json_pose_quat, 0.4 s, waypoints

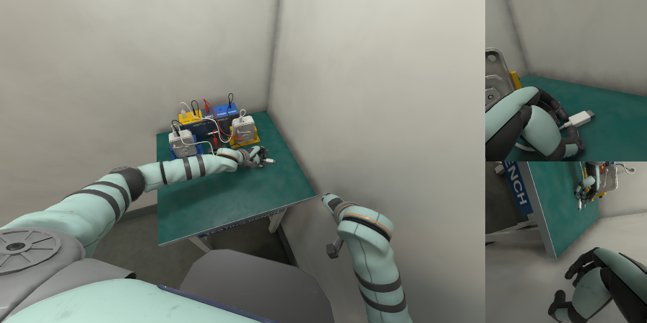R 356 -197 869, 18 -49 -85, 83 54 -14, 12, tips 15 22 90, 15 57 92, 5 37 62. L 543 39 799, 9 -62 -78, -99 3 -13, 7, tips 17 -25 90, 15 -53 92, 5 -36 62. Base. Head 14 49. Camera 119 19 1380, 56 16 -81, 24 -97 -2
{"right": {"position": [0.356, -0.197, 0.869], "rotation": [0.198, 0.444, 0.855, -0.183], "gripper": 0.012, "thumb": [0.015, 0.022, 0.090], "index": [0.015, 0.057, 0.092], "middle": [0.005, 0.037, 0.062]}, "left": {"position": [0.543, 0.039, 0.799], "rotation": [0.191, 0.642, -0.690, 0.273], "gripper": 0.007, "thumb": [0.017, -0.025, 0.090], "index": [0.015, -0.053, 0.092], "middle": [0.005, -0.036, 0.062]}, "base": [0.000, 0.000, 0.000], "head": [0.239, 0.850]}

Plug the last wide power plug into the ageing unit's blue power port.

{"right": {"position": [0.357, -0.197, 0.868], "index": [0.015, 0.056, 0.092], "middle": [0.005, 0.037, 0.063]}, "left": {"position": [0.544, 0.040, 0.795], "rotation": [0.192, 0.641, -0.692, 0.272], "gripper": 0.001, "thumb": [0.014, -0.028, 0.091], "index": [0.016, -0.048, 0.092]}, "head": [0.226, 0.847]}
